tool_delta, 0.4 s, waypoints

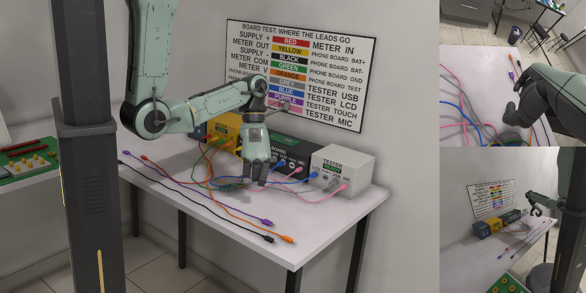R 133 556 1137, 5 97 24, -1 24 -97, 18, tips 23 30 129, 23 83 131, 7 52 89, -13 48 80. Base. Camera 643, 1 38 93, 100 -3 0

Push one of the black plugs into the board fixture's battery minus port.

R513629491490510549500t500500501i500500500m500500500r500500500 B500500500
